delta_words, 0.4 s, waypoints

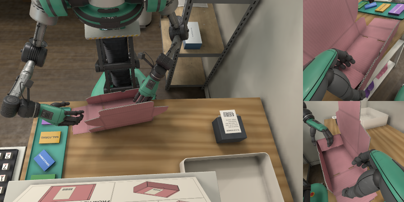R -298 780 329, 36 77 52, 84 -3 -54, 68, tips 15 9 127, 21 90 127, 4 95 126, -12 96 122, -28 97 106. L -16 850 443, -29 95 14, 38 -2 92, 71, tips 15 -4 124, 21 -90 126, 4 -90 125, -13 -90 122, -27 -91 108. Base. Camera 1696, 5 90 43, 100 -5 0

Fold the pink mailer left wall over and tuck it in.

R right 30 down 36 away 26 tipnear 15 ccw 18 tipleft 7 close 1t500494497i500501499m500495500r500494499l501495502 L down 1 tipaway 0 close 1t500499500i500501500m501499500r500500500l500506502 B500500500
